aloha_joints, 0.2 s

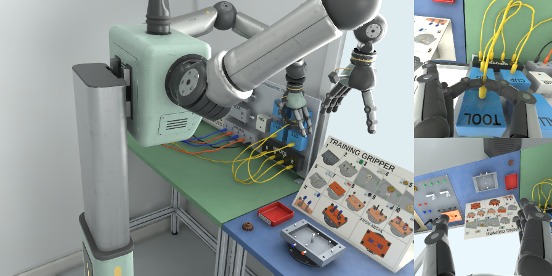R joints 151 44 -136 108 -80 38 51, 478 -313 1337, 0 0 -100, 0 100 0, 126, tips 0 -75 145, 23 74 147, 0 74 147, -23 74 147. L joints 108 8 -125 70 -63 22 71, 658 90 1123, 10 2 -99, -14 99 1, 1, tips 0 12 129, 23 -88 141, 0 -7 131, -23 -77 145. Torso joints 913. Base. Camera -353 -964 1707, 47 78 -42, 87 -49 6
[1.881, 0.134, -2.188, 1.214, -1.099, 0.380, 1.242, 0.01, 0.000, 0.012, 0.129, 0.023, -0.088, 0.141, 0.000, -0.007, 0.131, -0.023, -0.077, 0.145, 2.635, 0.760, -2.378, 1.890, -1.397, 0.671, 0.883, 1.00, 0.000, -0.075, 0.145, 0.023, 0.074, 0.147, 0.000, 0.074, 0.147, -0.023, 0.074, 0.147, 0.913, 0.000, 0.000, 0.000]

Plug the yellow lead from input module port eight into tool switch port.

[1.878, 0.126, -2.198, 1.177, -1.091, 0.396, 1.207, 0.00, 0.000, -0.004, 0.118, 0.023, -0.089, 0.140, 0.000, 0.019, 0.110, -0.023, -0.078, 0.145, 2.631, 0.757, -2.379, 1.884, -1.395, 0.671, 0.881, 1.00, 0.000, -0.075, 0.145, 0.023, 0.074, 0.147, 0.000, 0.074, 0.147, -0.023, 0.074, 0.147, 0.913, 0.000, 0.000, 0.000]
